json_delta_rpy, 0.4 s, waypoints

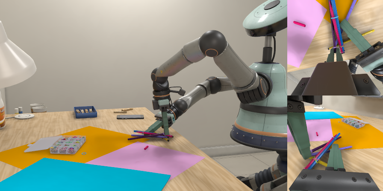R 429 364 22, 24 90 -36, 96 -26 -2, 0. L 347 350 38, -11 -7 -99, 56 -83 0, 6. Camera -229 1531 417, 49 -85 -17, -87 -50 0

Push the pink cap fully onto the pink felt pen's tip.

{"right": {"position": {"x": -2.2, "y": -0.6, "z": 0.3}}, "left": {"position": {"x": 1.3, "y": -1.3, "z": -3.9}, "rotation": {"roll": 0.4, "pitch": -0.9, "yaw": 0.0}, "grip": 0.00}}
